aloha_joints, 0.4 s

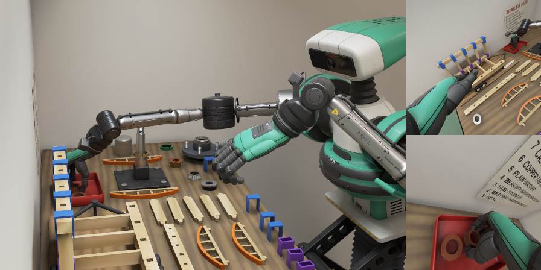R joints 94 25 -77 39 49 -67 55, 762 -317 879, 1 0 -100, 82 -58 0, 37, tips 15 22 124, 21 74 125, 4 73 126, -12 68 122, -28 70 109. L joints 83 73 -35 112 96 -88 29, 472 263 1114, -7 -26 -96, -97 25 0, 0, tips 64 -96 80, 23 -80 105, 5 -84 111, -13 -78 106, -31 -69 91. Torso joints 191. Base. Camera 872 1248 1541, -28 -91 -31, -96 29 2
[1.448, 1.269, -0.605, 1.948, 1.684, -1.533, 0.508, 0.00, 0.064, -0.096, 0.080, 0.023, -0.080, 0.105, 0.005, -0.084, 0.111, -0.013, -0.078, 0.106, -0.031, -0.069, 0.091, 1.634, 0.435, -1.352, 0.685, 0.857, -1.166, 0.960, 0.39, 0.015, 0.022, 0.124, 0.021, 0.074, 0.125, 0.004, 0.073, 0.126, -0.012, 0.068, 0.122, -0.028, 0.070, 0.109, 0.191, 0.000, 0.000, 0.000]

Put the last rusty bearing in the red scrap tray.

[1.447, 1.269, -0.605, 1.948, 1.684, -1.532, 0.508, 0.00, 0.064, -0.096, 0.080, 0.023, -0.080, 0.105, 0.005, -0.085, 0.111, -0.013, -0.078, 0.106, -0.031, -0.069, 0.091, 1.634, 0.436, -1.352, 0.686, 0.857, -1.167, 0.961, 0.41, 0.015, 0.021, 0.124, 0.021, 0.075, 0.125, 0.004, 0.075, 0.126, -0.012, 0.070, 0.122, -0.028, 0.072, 0.109, 0.191, 0.000, 0.000, 0.000]
